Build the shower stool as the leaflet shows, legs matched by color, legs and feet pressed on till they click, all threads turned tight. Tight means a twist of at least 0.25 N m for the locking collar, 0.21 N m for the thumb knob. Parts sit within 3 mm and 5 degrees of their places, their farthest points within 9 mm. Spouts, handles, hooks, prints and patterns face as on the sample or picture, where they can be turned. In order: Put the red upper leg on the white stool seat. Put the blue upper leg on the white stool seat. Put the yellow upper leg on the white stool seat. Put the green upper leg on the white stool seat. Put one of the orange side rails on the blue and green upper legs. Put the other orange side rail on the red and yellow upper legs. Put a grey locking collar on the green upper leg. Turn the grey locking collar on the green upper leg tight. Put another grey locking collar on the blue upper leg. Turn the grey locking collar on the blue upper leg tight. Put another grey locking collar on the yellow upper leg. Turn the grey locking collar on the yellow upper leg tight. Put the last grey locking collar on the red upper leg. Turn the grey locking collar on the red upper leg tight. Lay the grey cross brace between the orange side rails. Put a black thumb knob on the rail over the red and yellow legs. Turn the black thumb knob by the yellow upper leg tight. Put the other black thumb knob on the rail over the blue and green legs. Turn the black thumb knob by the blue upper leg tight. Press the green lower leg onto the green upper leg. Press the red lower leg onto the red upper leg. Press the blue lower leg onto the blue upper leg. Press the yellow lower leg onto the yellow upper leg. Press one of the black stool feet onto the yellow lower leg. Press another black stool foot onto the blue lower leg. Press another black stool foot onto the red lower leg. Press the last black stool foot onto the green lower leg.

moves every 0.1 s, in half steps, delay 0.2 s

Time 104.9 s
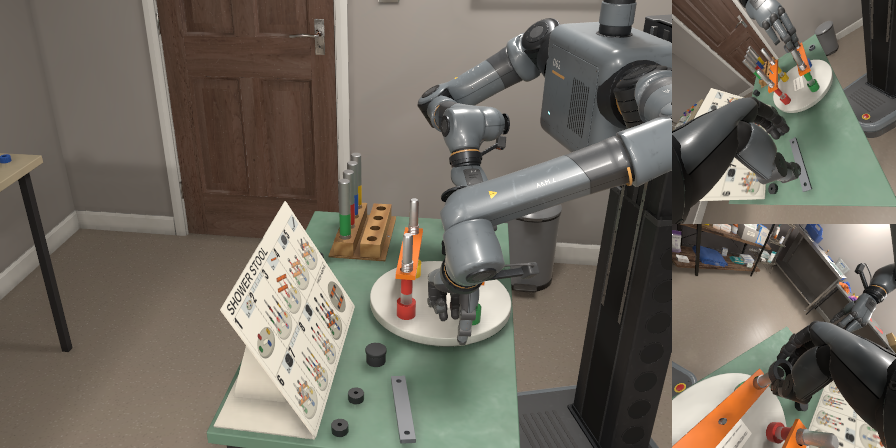C527 R569667563499600500516501401029t516524623i526569625m506571625r486543556e562634675 L545667489500600500515500401051t517487624i527420625m506420624r487460567e623581478

R500548500
R502542501
R500532500
R499526502
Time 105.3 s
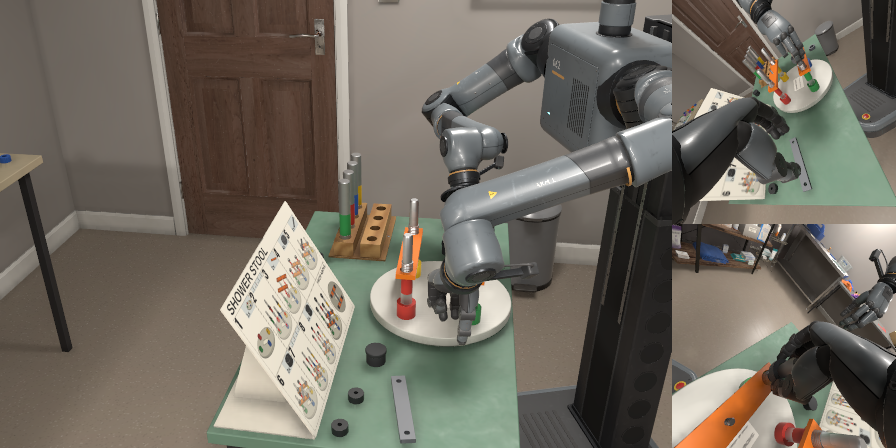C527 R569677563499600500516501401029t516524623i526569625m506571625r486543556e565638676 L545667489500600500515500401051t517487624i527420625m506420624r487460567e623581478

R499520502
R499510502
R499504502t502524493i499487497m500487495
hold
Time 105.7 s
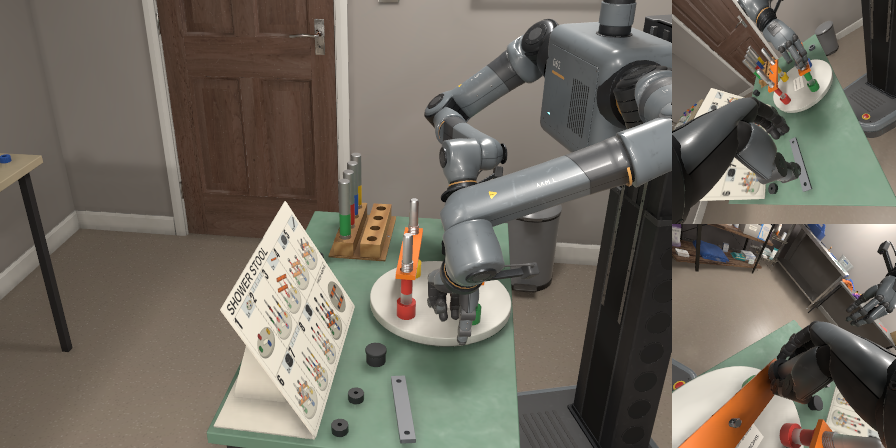C527 R569682563499600500516500401029t516524623i526570625m506571625r486543556e567640676 L545667489500600500515500401051t517487624i527420625m506420624r487460567e623581478

hold
R498502501500516500500
R498502499500546500500
R500502500500572500500
R498504499500590500500
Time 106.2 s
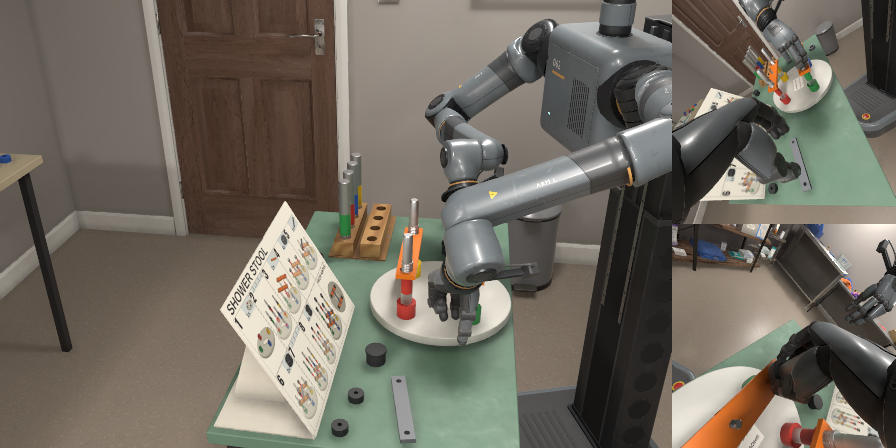C527 R569682563499600500511500401029t516524623i526569625m506571624r486543556e568641676 L545667489500600500515500401051t517487624i527420625m506420624r487460567e623581478

R498502499500600500500
R498502499499604502500
R496504501499602502500
R496502501499602502500
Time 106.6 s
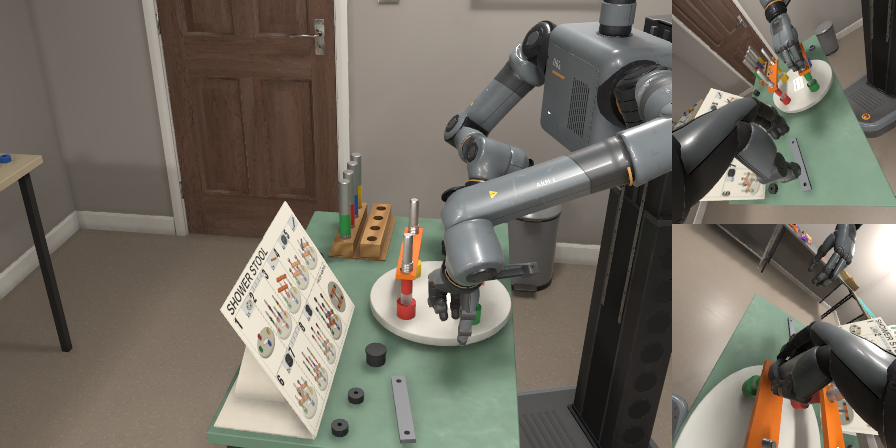C527 R569682562500600500451500413029t516524623i526569625m506571624r486543556e581654672 L546667489500600500515500401051t517487624i527420625m506420624r487460567e623581478

R496502501501600502500
R495502503501590502500
R497502503500568500500
R497502503500538500500
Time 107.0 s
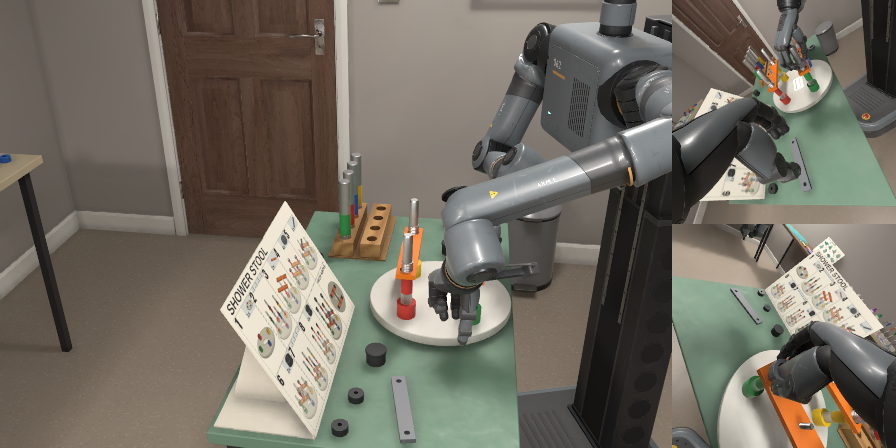C527 R569682562499600500405499470029t516524623i526569625m506571624r486543556e596663656 L546667489500600500515500401051t517487624i527420625m506420624r487460567e623581478

hold
hold
hold
R499500504500500500500t502516496i500492498m500492498
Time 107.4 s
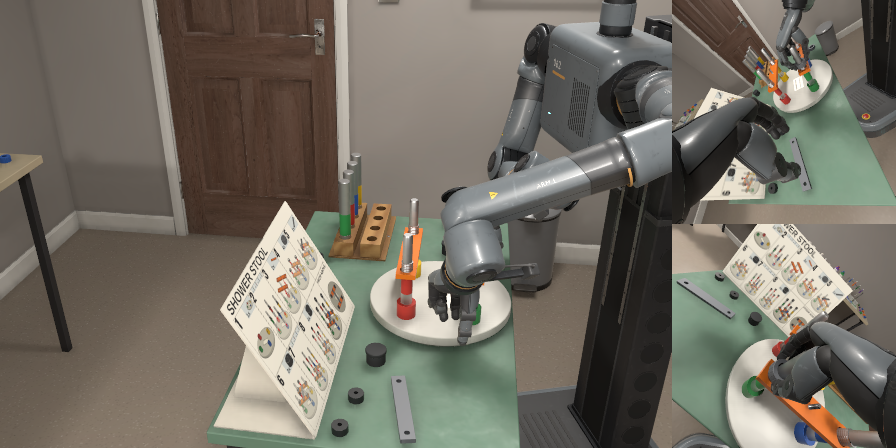C527 R568682562499600500400499502029t516524623i526569625m506571624r486543556e602664647 L546667489500600500515500401051t517487624i527420625m506420624r487460567e623581478

Rt500504500i500498500m500498500
Rt500499500i500501500m500501500
R499498504502494501500t500499500i500501500m500501500
R499498504502468501500t500499500i500502500m500502500
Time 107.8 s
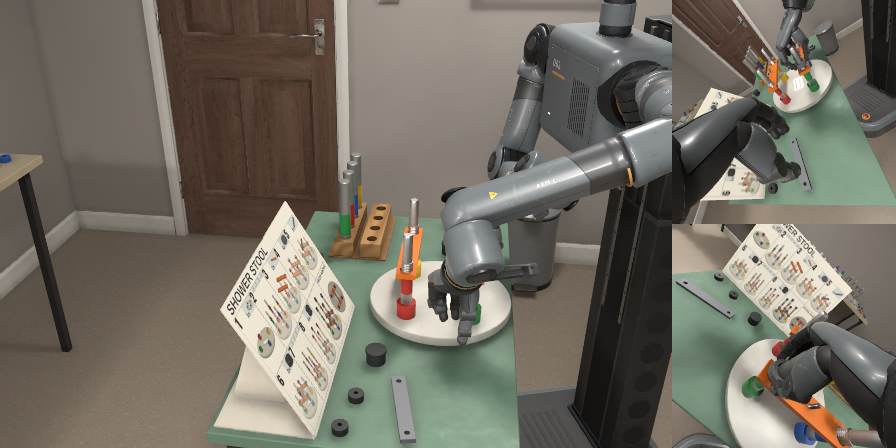C527 R568682562499600500400499502031t516523624i526570625m506571625r486543556e602665647 L545667489500600500515500401051t517487624i527420625m506420624r487460567e623581478

R499500502500436500500t499498500i500502500m500503500
R501500502500410500500t499494500i501506500m500506500r500499503e449486585
R501498504500396500500m500504500r500498506
R501498502501390498500t500497500r500498507
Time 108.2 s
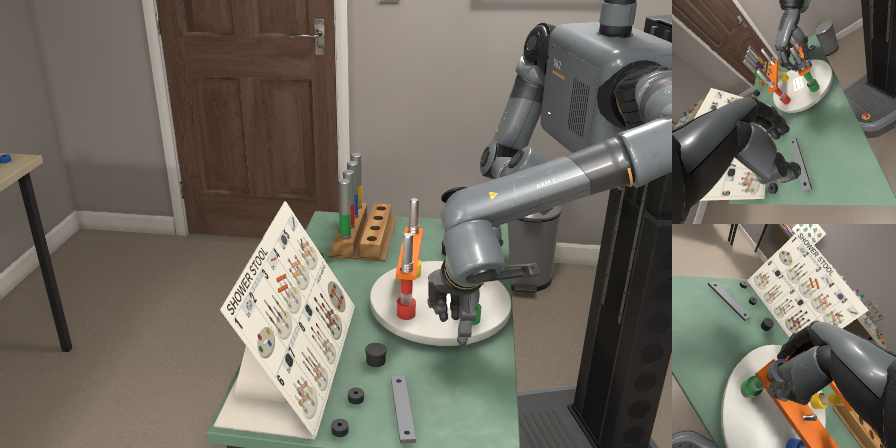C527 R568682562499600501404499471037t517519624i526573625m506574625r486543556e599664653 L546667489500600500515500401051t517487624i527420625m506420624r487460567e623581478

R502498501501388498500i500501500r500499506e426448578
R502496501499388498500t501501500r500500504
R501494502499390498500r500500503
R499494502499390498500
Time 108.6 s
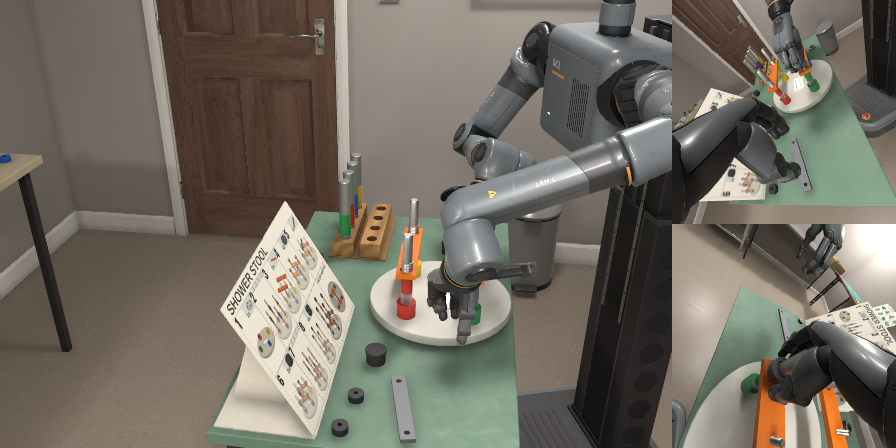C527 R569683563498600502455501411045t516516624i526577625m506577625r487540564e585657670 L545667489500600500515500401051t517487624i527420625m506420624r487460567e623581478

R499494502499388498500
R499494502499388498500e426422469
R498494499499390498500
R500494500499390498500
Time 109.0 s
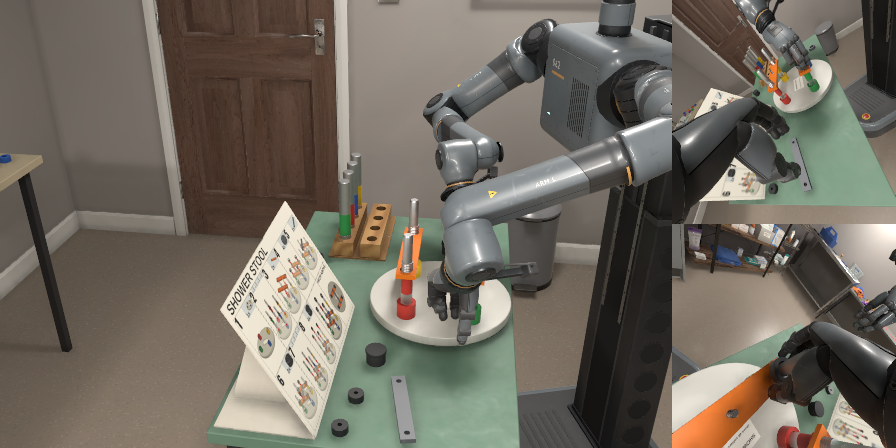C527 R568683564498600502535502406044t517517624i526577625m506577625r487540566e566639675 L545667489500600499515499401051t517487624i527420625m506420624r487460567e623581478

R500494500501390498500m500499500
R501496498501390498500
R501496498501390498500
R501496498501390498500
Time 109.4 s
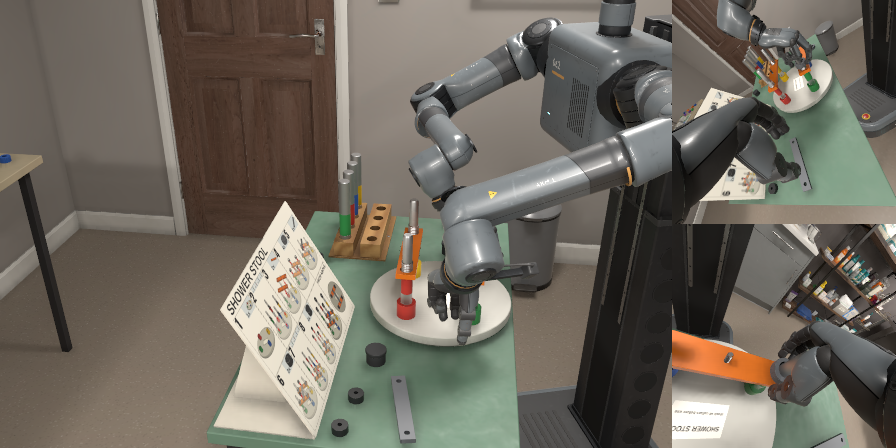C527 R568682564498600501592502461044t517517624i526577625m506577625r487540566e556628660 L545667489500600499515499401051t517487624i527420625m506420624r487460567e623581478

R501496498502390499500e497450399
R501496496502402499500e496432409
R499496498500422500500e497432426
R500498500500454500500
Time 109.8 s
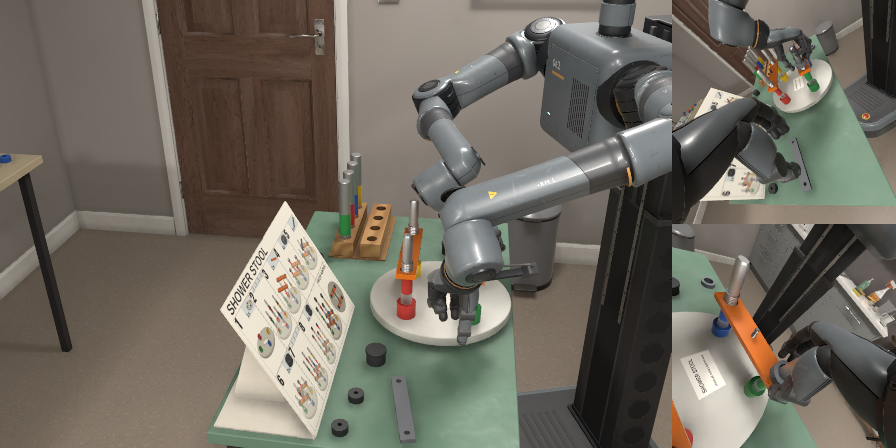C527 R567682564499600500592501540044t517517624i526577625m506577625r487540566e555621639 L545667489500600499515499401051t517487624i527420625m506420624r487460567e623581478

hold
hold
hold
Rt500503500i500496500m500497500
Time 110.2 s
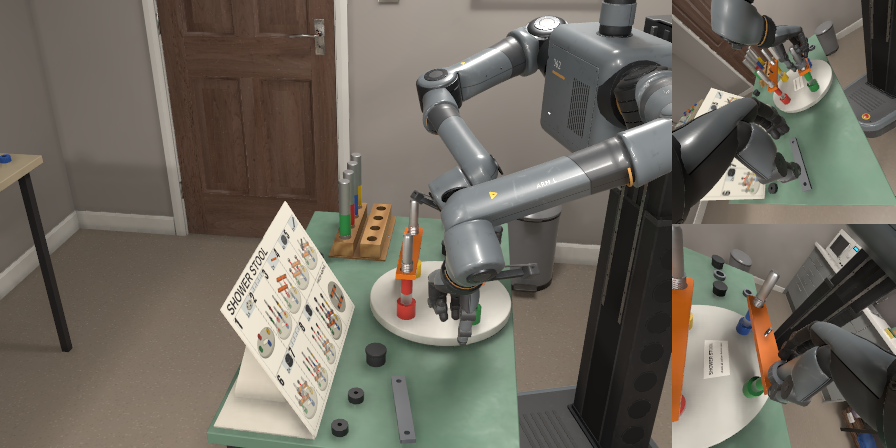C527 R567682564499600500577501564044t517517624i526577625m506577625r487540566e555612629 L545667489500600500515500401051t517487624i527420625m506420624r487460567e623581478

R501500498500506500500t500509500i499494500m500495500
R501502496500510500500t500505500i499494500m500495500
R501502498500516500500t500505500i499494500m500495500
R500500500500524500500t500507499i500496499m500496499
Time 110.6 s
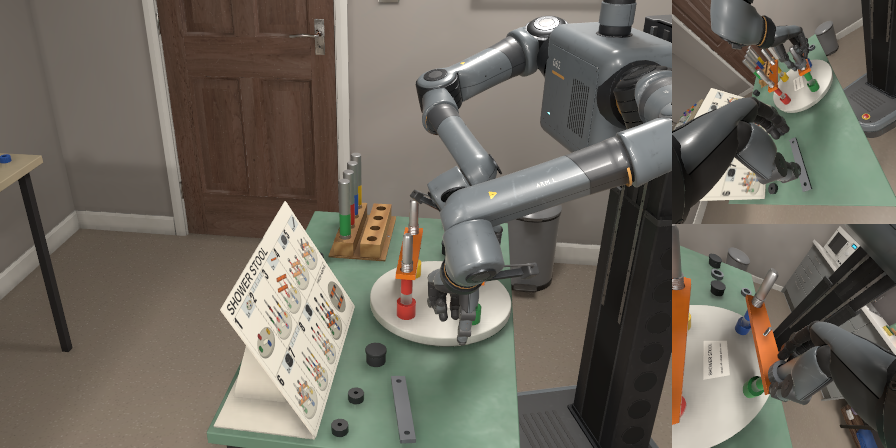C527 R567682563499600500579501562035t517522624i526573625m506573625r487540566e555612630 L545667489500600500515500401051t517487624i527420625m506420624r487460567e623581478

R500500500500542500500t502524493i499488497m500488496r500500498
R500502500498562499500t505539484i498481494m500481492r500500497
R500502500498582499500t505538484i498480494m500480492r500500497
R500502500498594501500i498479494m500479492r500500497
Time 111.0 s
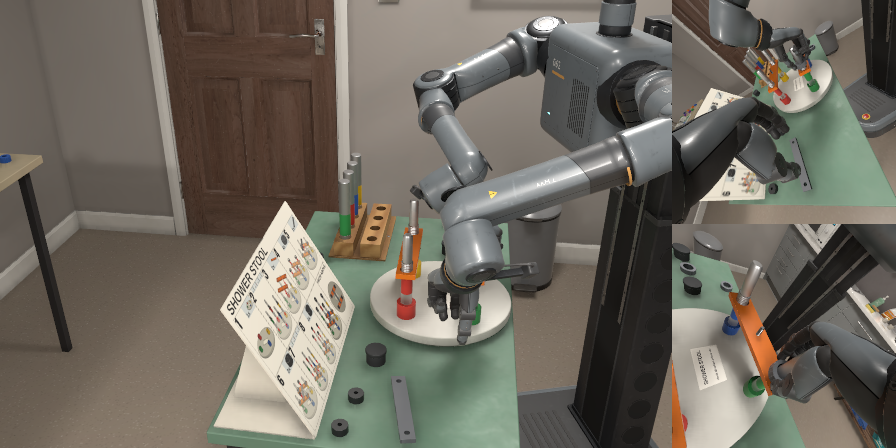C527 R567682563499600501592501540030t517525623i526570625m506572625r487540565e554614633 L545667489500600500515500401051t517487624i527420625m506420624r487460567e623581478

R501502498498600501500t504534486i498480494m500480492r500500497
R501502498498600499500t503531488i499482495m500481493r500500497
R499502498498600499500t502528490i499484495m500484494r500500497
R497502497499600502500t502525492i499486496m500485495
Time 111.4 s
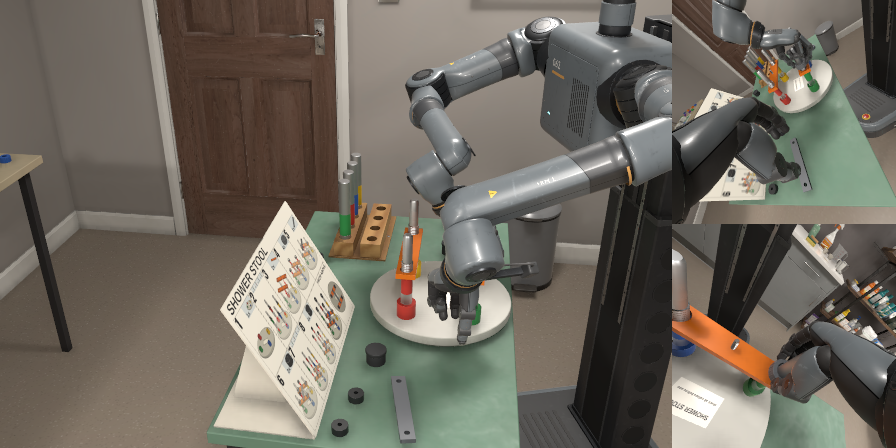C527 R568682564499600500596501471029t517526623i526570625m506572625r487540561e551618651 L545667489500600499515500401051t517487624i527420625m506420624r487460567e623581478

R497504497499600502500t502523493r500501497
R497504497498600501500t501522494i499487497m500486496
R496502499498600501500i499488497m500487496
R494502498498600501500r500501499
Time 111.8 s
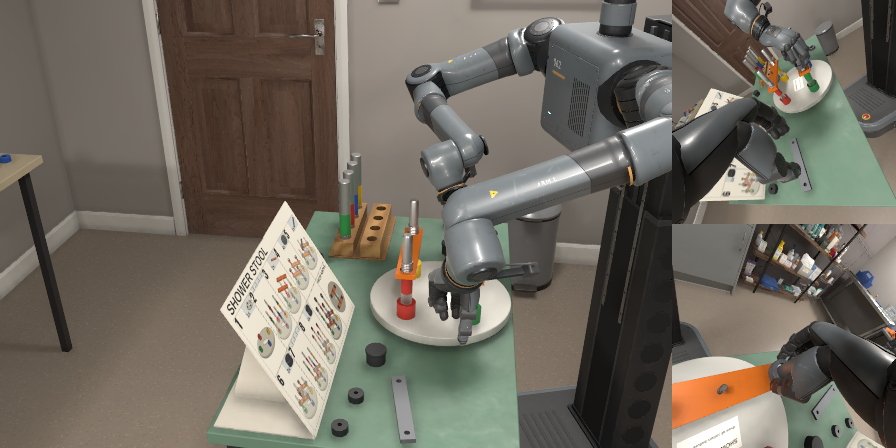C527 R569683563499600501550502414029t518525623i526570625m506572625r487541558e553620669 L546667489500600500515500401051t517487624i527420625m506420624r487460567e623581478

R494504498499600504500t501522493
R494504498499600504500
R494504500499602502500t501524493i499488497r500501500
R492506500499602502500t501526492i499486497m500486495
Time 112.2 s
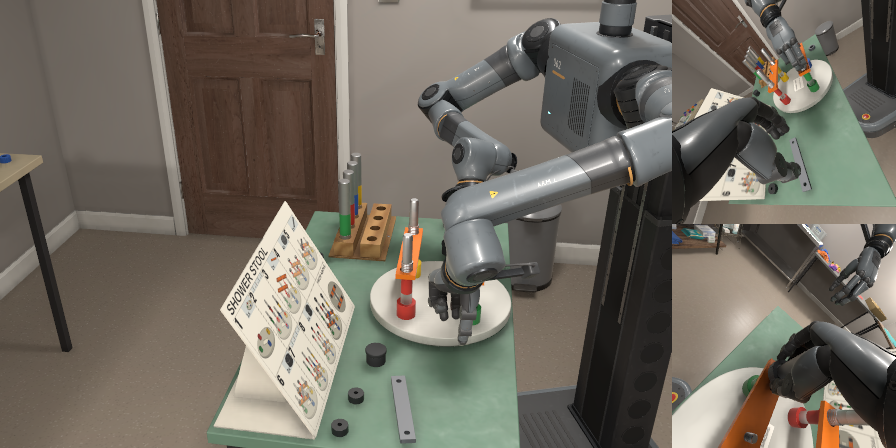C527 R569682563500600501478501402029t518525624i526570625m506571625r487542557e562634676 L546667489500600500515500401051t517487624i527420625m506420624r487460567e623581478

R492506500501602502500t501527491i499486496m500485495
R493504502501600502500
R493504502501588502500m500486495
R494504505501572502500
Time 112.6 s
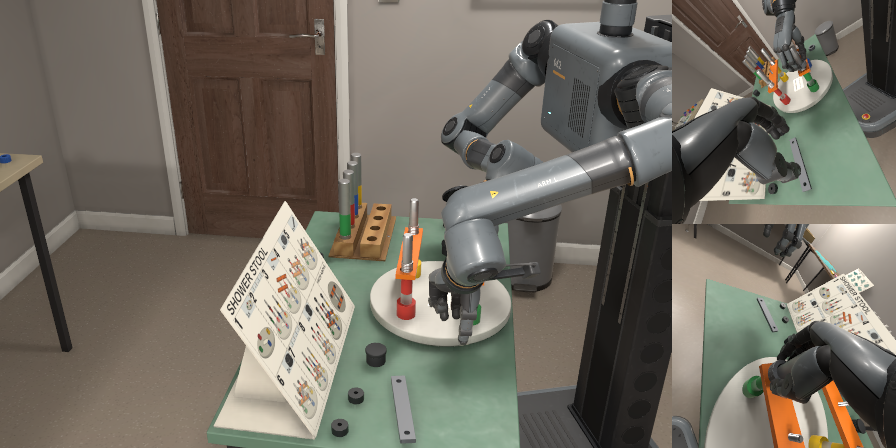C527 R569682562500600500417500444029t517524624i526569625m506571625r486543557e576652667 L546667489500600500515500401051t517487624i527420625m506420624r487460567e623581478

R494504505501542502500t501527492i499488497m500487495
R496504505503516503500
hold
R496504505502500501500t501525492i499489497
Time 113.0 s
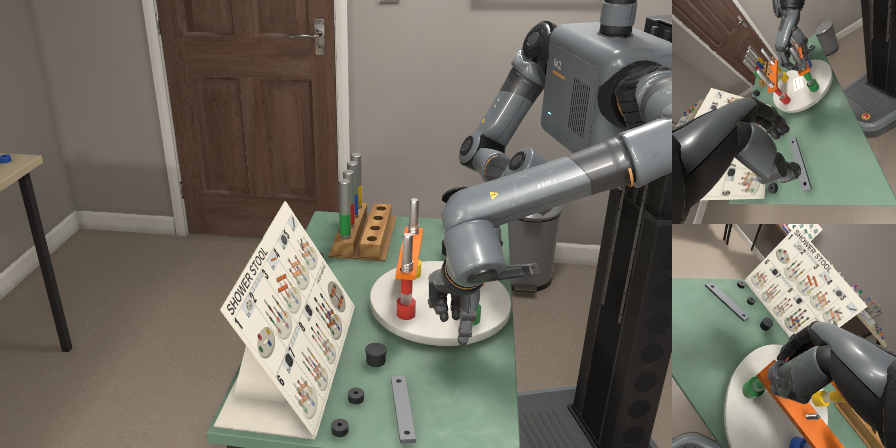C527 R568682562499600499401499483029t517524624i525568624m506571625r486543557e586659654 L546667489500600500515500401051t517487624i527420625m506420624r487460567e623581478

R498500501500500500500t501519495i499492498m500491497
R497500503t500507499i500497499m500497499
R496502505502498501500t500499500i500501500m500501500
R496502505504498501500t500499500i500501500m500501500
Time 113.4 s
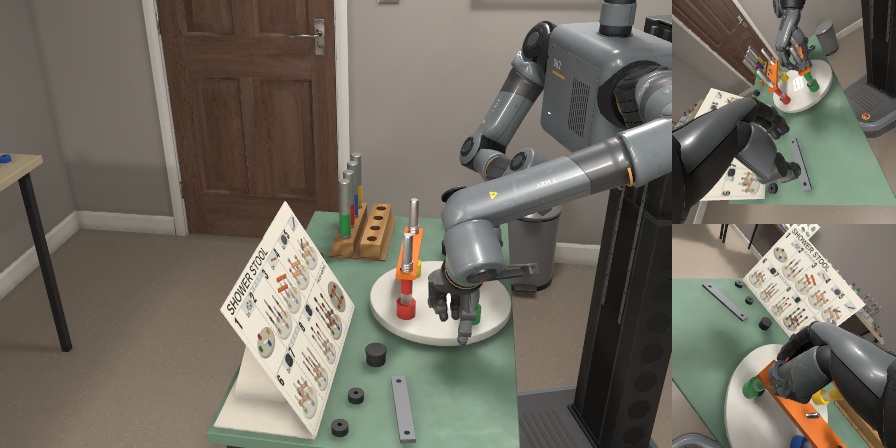C527 R568682562499600499401499485030t517523623i526569625m506571625r486543557e586659654 L546667489500600500515500401051t517487624i527420625m506420624r487460567e623581478

R496500505504494501500t500499500i500502500m500502500
R499500504502470501500t499499500i500502500m500503500
R499500504502440501500t499495500i501506500m500506500r500499502
R499500504502414501500t499495499m500504500r500499505e448460576
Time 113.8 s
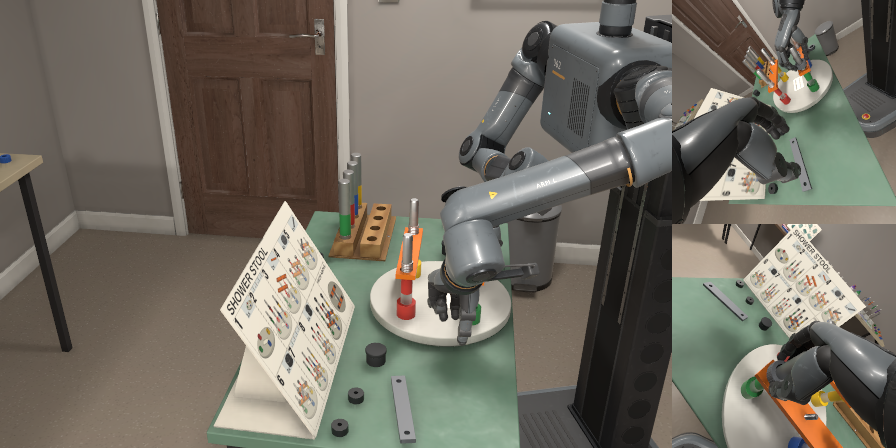C527 R568682562499600500402499480035t517520624i526571625m506573625r486543557e586659654 L545667489500600500515500401051t517487624i527420625m506420624r487460567e623581478

R499500502502398499500t499496499r500498506
R502500501502394499500t500499500r500498506
R502500501500394500500t500501500r500499505e436424560
R502498501500392500500
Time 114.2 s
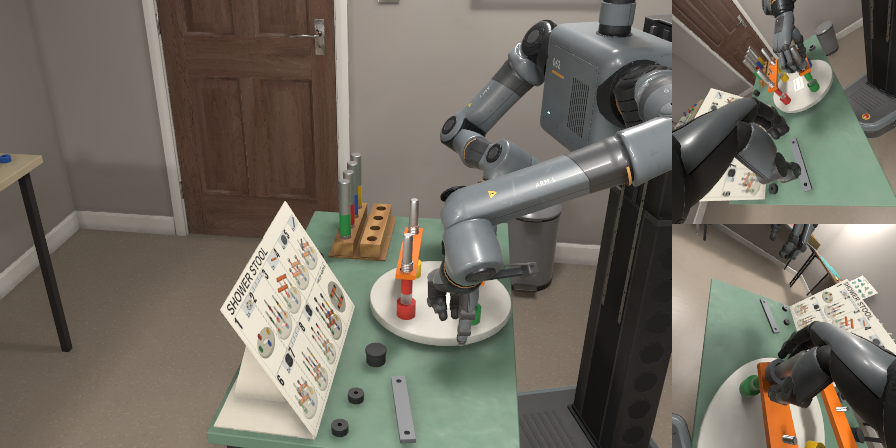C527 R568683563499600501434500425045t516515623i526576625m506577625r487541562e576651668 L545667489500600500515500401051t517487624i527420625m506420624r487460567e623581478

R499498502501392498500r500500502
R498498501501396498500
R498498501501398498500e439404467
R499498502502398499500
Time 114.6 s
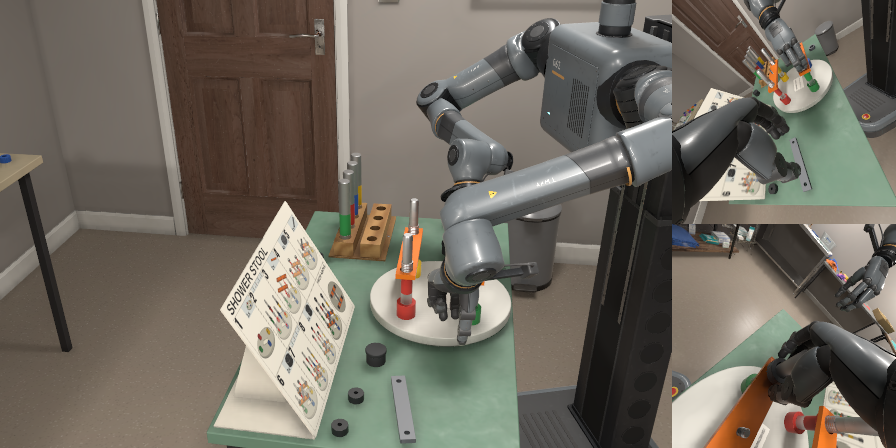C527 R568683563498600501506501400044t517516623i526577625m506577625r487540566e562633677 L545667489500600499515499401051t517487624i527420625m506420624r487460567e623581478

R500496500501398498500
R501496498501396498500
R502496499501394498500
R502496499501392498500
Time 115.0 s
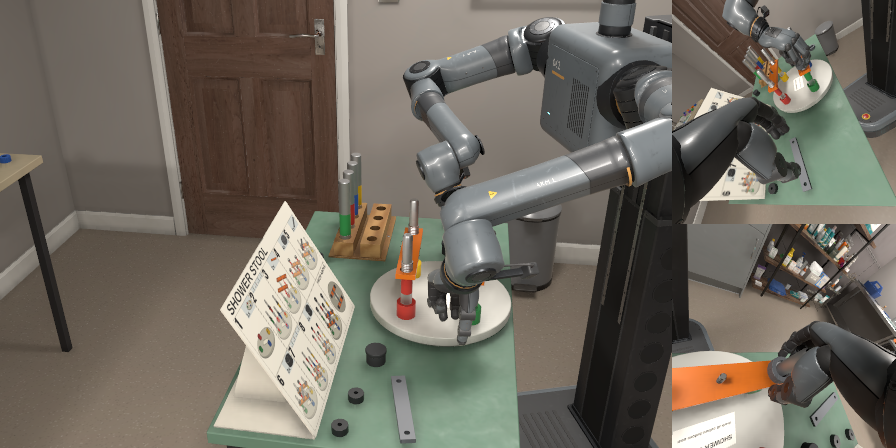C527 R567683564498600501572502431044t517516623i526577625m506577625r487540567e552617667 L545667489500600499515499401051t517487624i527420625m506420624r487460567e623581478

R502498499502392499500
R502498499502392499500
R501498498502392499500
R500498500502394499500e519478410
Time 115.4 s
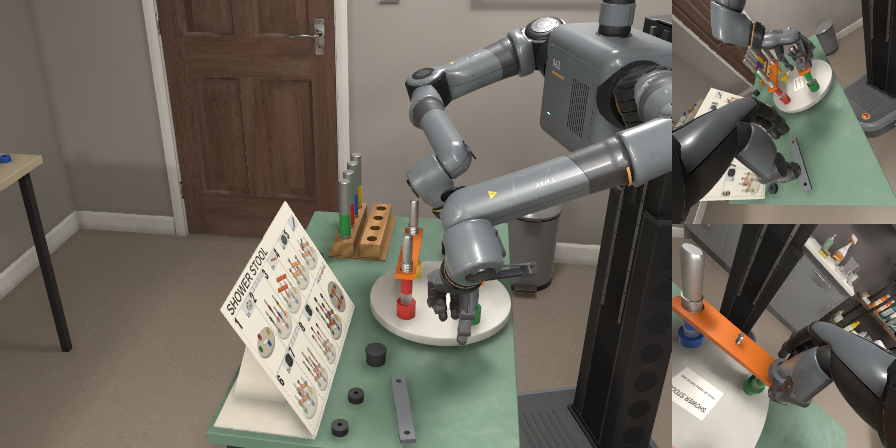C527 R567683563498600500600502503045t517516623i526577625m506577625r487540567e551616647 L545667489500600499515499401051t517487624i527420625m506420624r487460567e623581478

R502498501502392501500e518458413
R502498499502392501500e518442420
R501498498502392501500e519440431
R501498498502396501500
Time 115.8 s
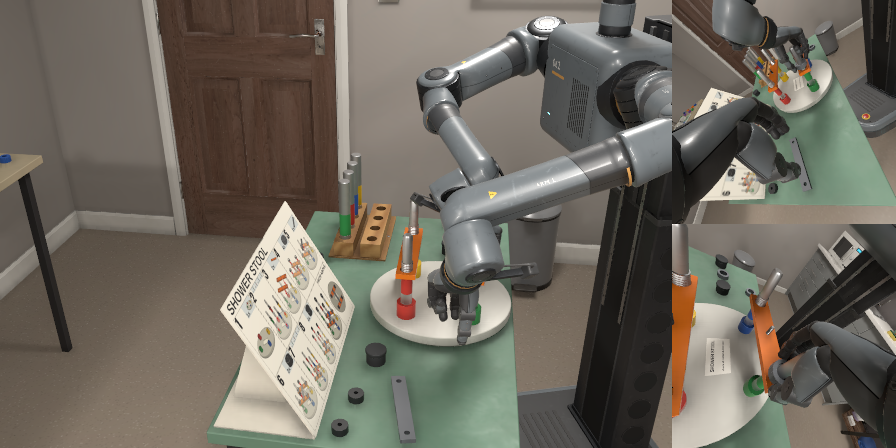C527 R567683563499600500568501573045t517516623i526577625m506577625r487540567e555611628 L545667489500600499515499401051t517487624i527420625m506420624r487460567e623581478

R501498498502396501500
R500500500502406501500
R502500501502422501500
R502498501500452500500e500474494
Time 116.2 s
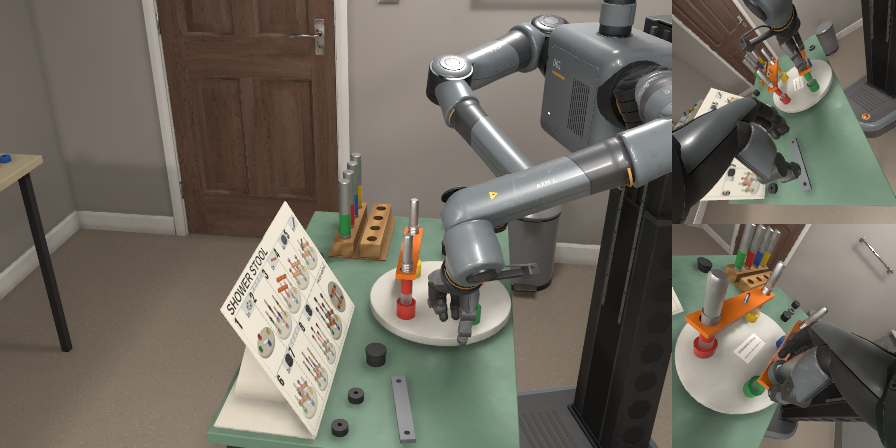C527 R567682563499600500496500600045t517516623i526577625m506577625r487540567e558602618 L545667489500600500515500401051t517487624i527420625m506420624r487460567e623581478

R502500499500482500500
R500500500
hold
hold
